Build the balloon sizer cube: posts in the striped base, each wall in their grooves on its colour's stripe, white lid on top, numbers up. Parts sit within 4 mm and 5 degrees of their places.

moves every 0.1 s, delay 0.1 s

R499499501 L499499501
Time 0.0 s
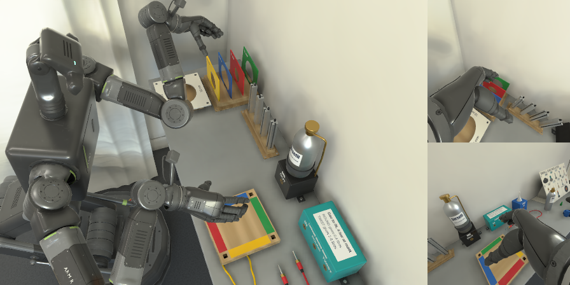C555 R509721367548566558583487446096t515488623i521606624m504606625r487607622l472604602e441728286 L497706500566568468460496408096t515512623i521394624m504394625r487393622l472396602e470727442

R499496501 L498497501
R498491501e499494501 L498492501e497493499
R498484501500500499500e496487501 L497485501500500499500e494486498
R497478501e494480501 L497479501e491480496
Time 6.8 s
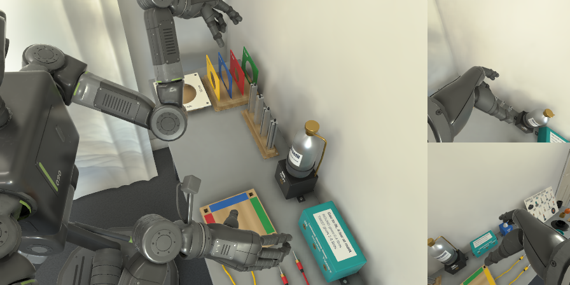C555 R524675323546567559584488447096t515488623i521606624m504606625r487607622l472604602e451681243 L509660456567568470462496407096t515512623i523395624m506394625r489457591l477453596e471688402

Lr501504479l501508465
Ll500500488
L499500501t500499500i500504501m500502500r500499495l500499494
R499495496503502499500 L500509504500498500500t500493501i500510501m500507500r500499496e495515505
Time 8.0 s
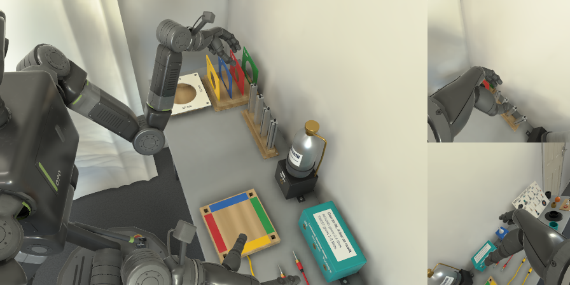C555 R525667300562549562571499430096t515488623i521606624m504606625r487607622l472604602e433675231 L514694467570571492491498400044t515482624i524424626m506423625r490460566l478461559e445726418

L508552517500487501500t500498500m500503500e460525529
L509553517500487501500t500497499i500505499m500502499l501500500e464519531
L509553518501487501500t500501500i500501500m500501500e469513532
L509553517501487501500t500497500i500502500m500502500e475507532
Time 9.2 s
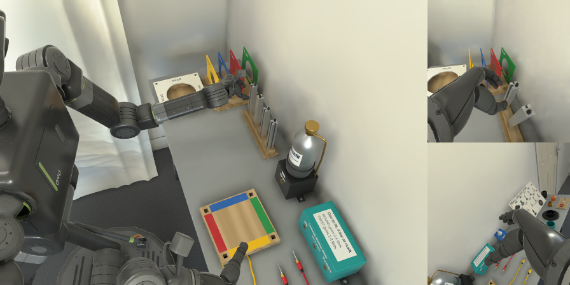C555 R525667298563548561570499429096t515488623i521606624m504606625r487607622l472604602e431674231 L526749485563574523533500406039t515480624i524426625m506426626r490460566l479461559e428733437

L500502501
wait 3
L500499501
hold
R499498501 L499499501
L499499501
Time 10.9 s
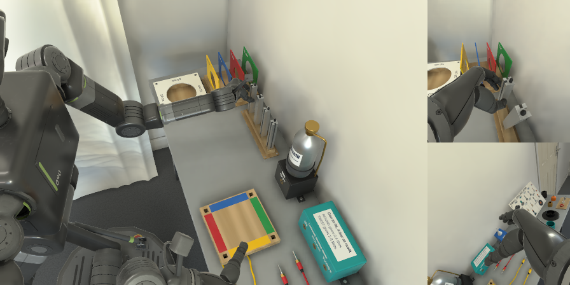C555 R525666299563548561570499429096t515488623i521606624m504606625r487607622l472604602e431674231 L532756487563574522534500406026t515474624i524433625m506434625r490460566l479461559e433730437

L501502502t500496500i500505500m500505500
L500500501t500496500i500505500m500506500
Lt499500500i500505500m500501500
Lt500501500i500506500
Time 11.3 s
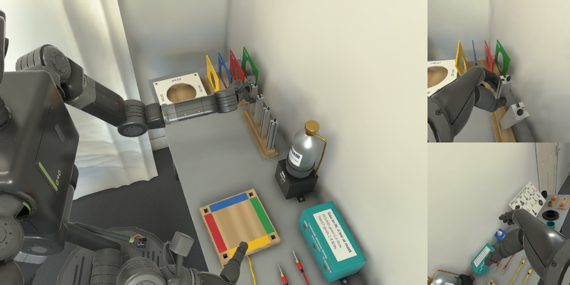C555 R525666299563548561570499429096t515488623i521606624m504606625r487607622l472604602e431674231 L533757487563574522534500406018t515471625i524439626m506439626r490460566l479461559e434730437

Lt500495498i499502499m500503498
Lt501488497i499503498m500506497r500500498l500500499
Lt502482495i499504498m500508497r500500497l500500497
Li499506498
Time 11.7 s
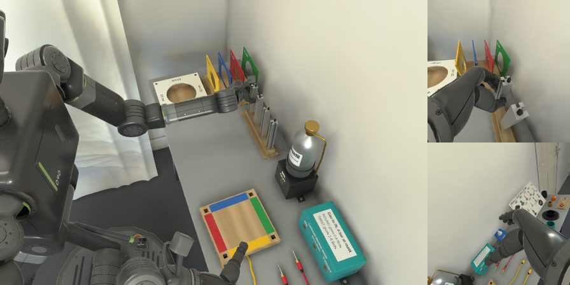C555 R525666299563548561570499429096t515488623i521606624m504606625r487607622l472604602e431674231 L533757487563574522534500406016t515471624i524440625m506440625r490460565l479460559e434730437

Lt501485496r500500497
L499498501m499509496r500500497l501499498
L499492501l501499498
L499484501i499507498r500500497l501499498
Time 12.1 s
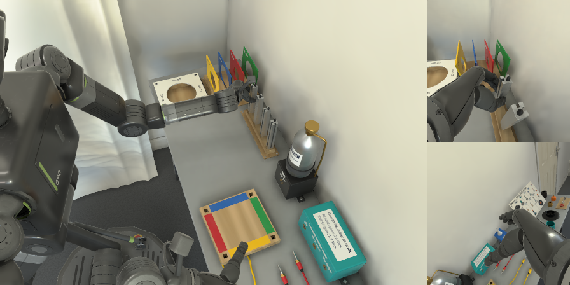C555 R525666299563548561570499429096t515488623i521606624m504606625r487607622l472604602e431674231 L533757487563574522534500406015t515470624i524440625m506440626r490460561l479460556e434730437

L497477499500501500500m500508497l500500498
L494475495500503500500r500499497l500500498e495502505
L485479488500505500500
L478483481500508500500r500499498l500499498
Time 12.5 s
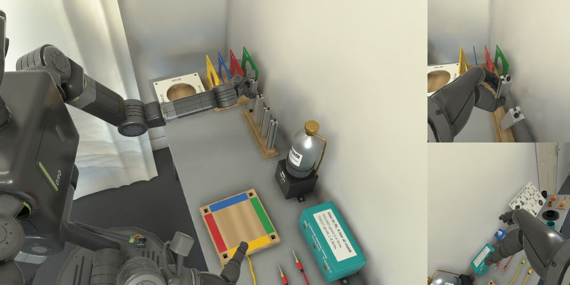C555 R525666299563548561570499429096t515488623i521606624m504606625r487607622l472604602e431674231 L531748486564574521531500405015t515470624i524440625m506440626r490459559l479459553e431731438

L472491471500512500500
L470495462500516500500r500499498
L473499454500517500500e459514496
L479499449500518499500e465511496
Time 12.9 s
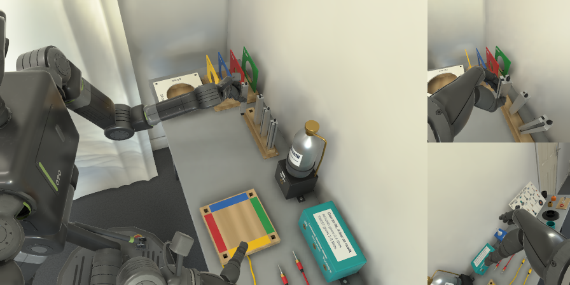C555 R525666299563548561570499429096t515488623i521606624m504606625r487607622l472604602e431674231 L521745472566574509514500401015t515470624i524440625m506440626r490458557l478459551e416738437

L485500446500518500500r499498499e472508494
L488500443499518500500e477505499
L489499443499517500500e481502501
L489500443500518500500e484501506
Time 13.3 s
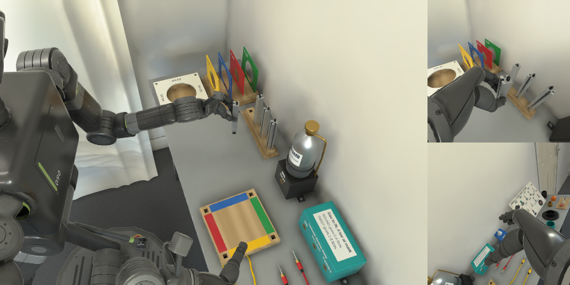C555 R525666298563548561570499429096t515488623i521606624m504606625r487607622l472604602e431674231 L515745449567574493489500401015t515470624i524440625m506440626r490457556l478458551e406740435

L489500444500518500500e487501503
L490500445499518500500e490502499
L492500443499518500500e494502495
L494500443500518500500e498502493
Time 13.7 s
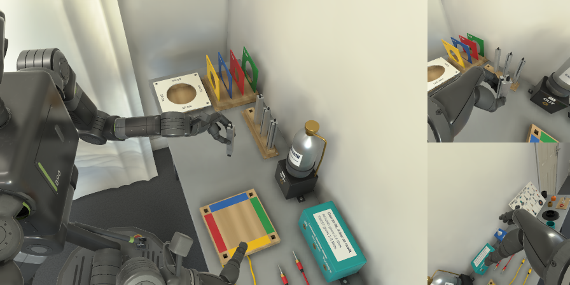C555 R525666298563548561570499429096t515488623i521606624m504606625r487607622l472604602e431674231 L511745425563574476465500406015t515470624i524440625m506440626r490457556l478458551e402741435

L496499443500518500500e503501494
L498499443499518500500e510499500
L499499443499518500500e515497503
L499500443500518500500e516498498
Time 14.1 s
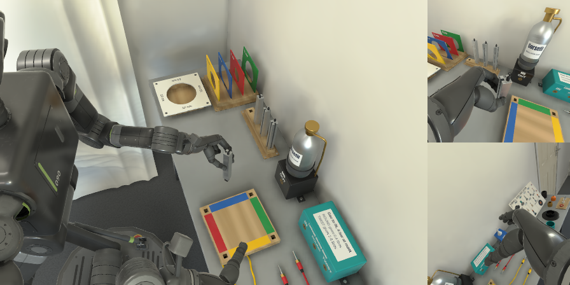C555 R525666298563548561570499429096t515488623i521606624m504606625r487607622l472604602e431674231 L509745400555574461442500418015t515470624i524440625m506440626r490457556l478458551e405740434

L499499444500517500500e521497497
L499499443499517500500e525496498
L499499442499518500500e530493500
L499500443499518500500e531492497
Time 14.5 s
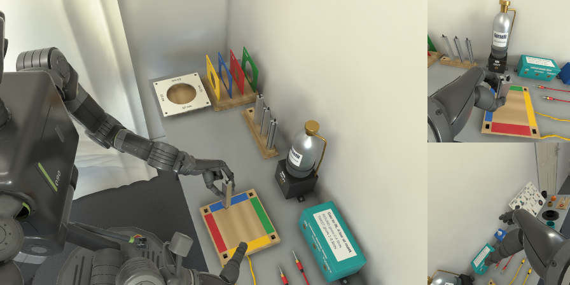C555 R525666298563548561570499429096t515488623i521606624m504606625r487607622l472604602e431674231 L509745375544574449424500435015t515470624i524440625m506440626r490457556l478458551e415739433

L500501446500517500500e528493490
L500502449500516500500e522495484
L500504458500513500500e515497484
L500505469499510500500e510498487
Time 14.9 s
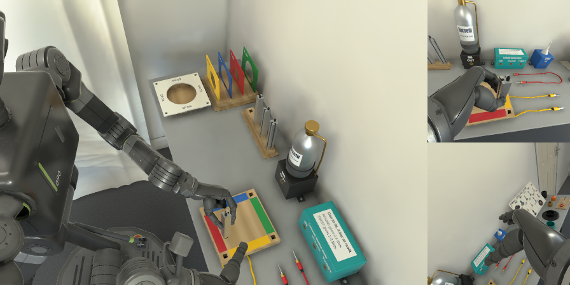C555 R525666298563548561570499429096t515488623i521606624m504606625r487607622l472604602e431674231 L509746353531574441411500454015t515470624i524440625m506440626r490457556l478458551e425736427

L499506482499506500500e505499493
L499506492
L499503498500501500500
L500501501
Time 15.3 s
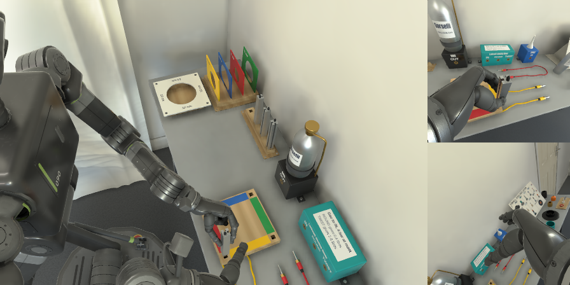C555 R525666298563548561570499429096t515488623i521606624m504606625r487607622l472604602e432674231 L509749345527574438408500461015t515470624i524440625m506440626r490457556l478458551e426736425

hold
Lt502486496m499509496
hold
Ll501501501
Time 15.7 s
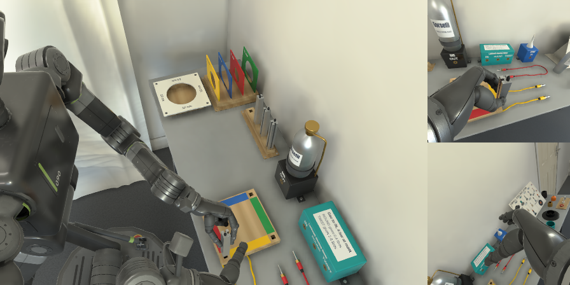C555 R525666298563548561570499429096t515488623i521606624m504606625r487607622l472604602e432674231 L509749345526574438408500461015t515470624i524440625m506440626r490457556l478458551e426736426

hold
hold
Ll501501501
hold
Ll501501501
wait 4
L500502502499501499500
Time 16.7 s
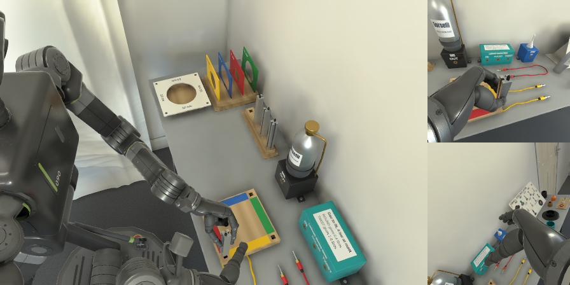C555 R525666298563548561570499429096t515488623i521606624m504606625r487607622l472604602e432674231 L509749345526574438408500461015t516470624i524440626m505440625r490457556l479460552e426736426

L501505503499502498500
L501507503
L500505502
L500506501
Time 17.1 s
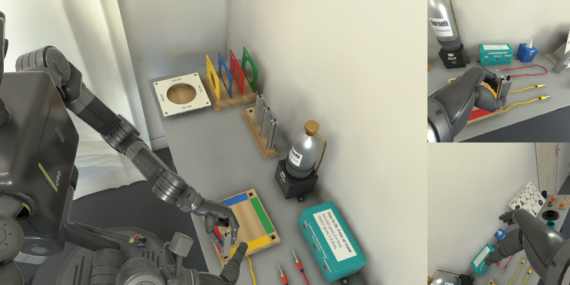C555 R525666298563548561570499429096t515488623i521606624m504606625r487607622l472604602e432674231 L509752346526573437407501463015t516470624i524440626m505440625r490457556l479460552e425737427

L500506501
L500507501
L499508501
L499510501
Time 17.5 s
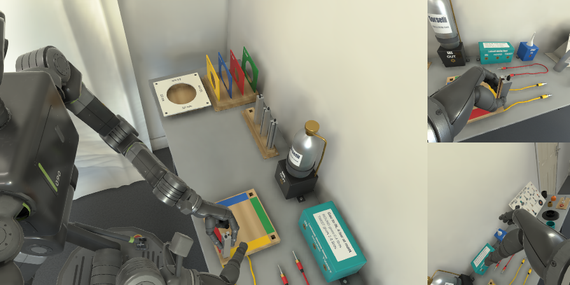C555 R525666298563548561570499429096t515488623i521606624m504606625r487607622l472604602e432674231 L509755346526573437407502463015t516470624i524440626m505440625r490457556l479460552e424737427

L499510501
L500506501
hold
hold
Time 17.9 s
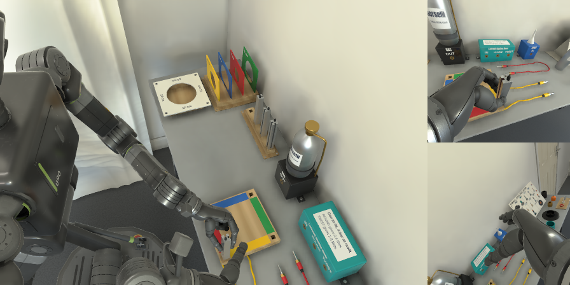C555 R525666298563548561570499429096t515488623i521606624m504606625r487607622l472604602e432674231 L509758346526573437407502463015t516470624i524440626m505440625r490457556l479460552e423737427

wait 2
L499499501t501489497i499505498m500506497l500501501
Lt500496499i500502499m500502499
L499498502t500501500i500499500m500499500l500499500
L499497503t500501500i500499500m500499500l500499500
L498495505t500502500i500498500m500498500
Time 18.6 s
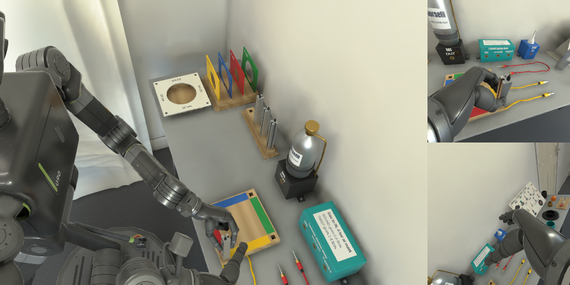C555 R525666298563548561570499429096t515488623i521606624m504606625r487607622l472604602e432674231 L509758346526573437407502463018t516472624i524439625m505439626r490456556l478460553e423737427

L497491507t500502500i500497500m500498500l501500500
L496486512t500505500i500493500m500493500r500501501l501500501
L495482518500499500500t500509500i500489500m500488500r500502504l501501502e500497515
L495482526500496500500t500506500r500502506l501502503e497498518
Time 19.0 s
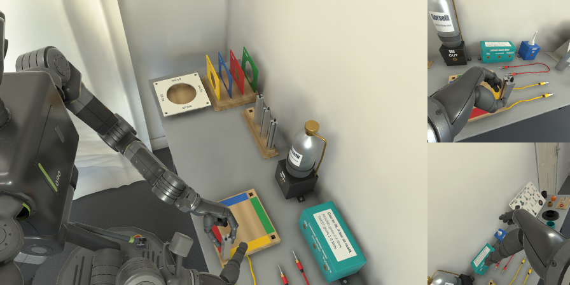C555 R525666298563548561570499429096t515488623i521606624m504606625r487607622l472604602e432674231 L508754350527573437407502463026t516475624i524434625m506434626r490457556l478460553e422737431

L497483533500493500500m501494500r500501503l500501505e493499518
L501488540499489500500t499501500r501503504e488501515
L504492545499485500500r500502504e486501513
L506497549499482500500e484502511
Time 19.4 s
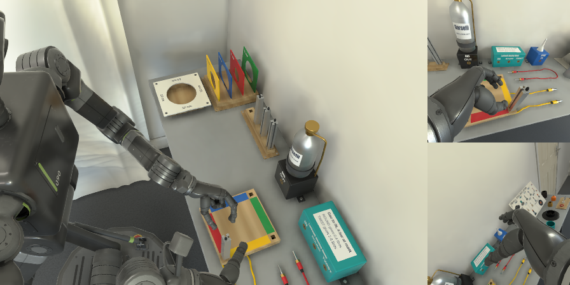C555 R525666298563548561570499429096t515488623i521606624m504606625r487607622l472604602e432674231 L507748364534573441413501452039t515480624i524426625m506426626r490460562l478462558e418737438

L508498551499480499500r500500502l501499501e485502508
L509499551499480499500r500499502e486501506
L509500551500480499500e489501505
L510500551500480499500e492501503
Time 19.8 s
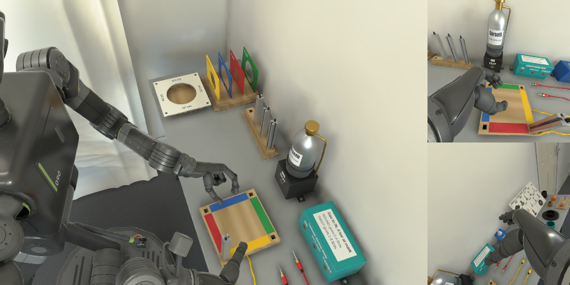C555 R525666298563548561570499429096t515488623i521606624m504606625r487607622l472604602e431674231 L511747385550572451429501430039t515481624i524426625m506426626r490460565l479461559e412737441

L509500551499480499500e494501502
L509499551499480499500e496500501
L509500551499479500500e499500500
L510500551500479500500e502500499
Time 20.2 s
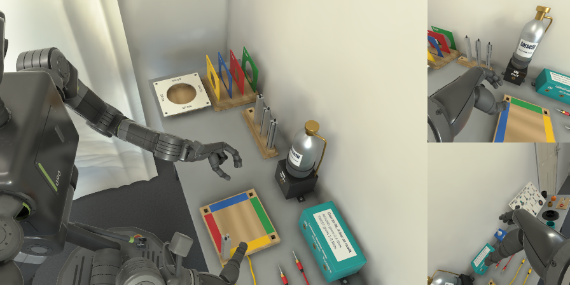C555 R525666298563548561570499429096t515488623i521606624m504606625r487607622l472604602e431674231 L515747407562571466452501412039t515481624i524426625m506426626r490460566l479461559e410737442

L510499550500480499500e504499498
L510499550500480499500e506499498
L510499551500480499500e508499498
L510500551500480499500e511498498
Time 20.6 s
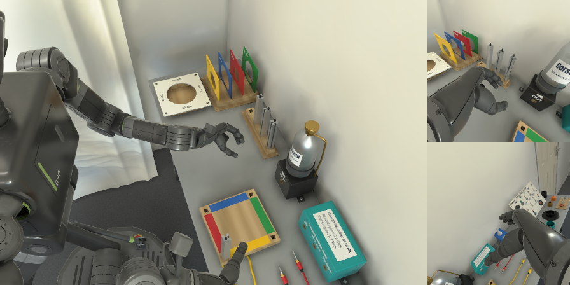C555 R525666298563548561570499429096t515488623i521606624m504606625r487607622l472604602e431674231 L519747428570570485479501402039t515481624i524426625m506426626r490460566l479461559e412737442

L511500550500479499500e514497498
L511499551500479499500e517496498
L511500550500480499500e518495498
L511501549500481499500e520494499
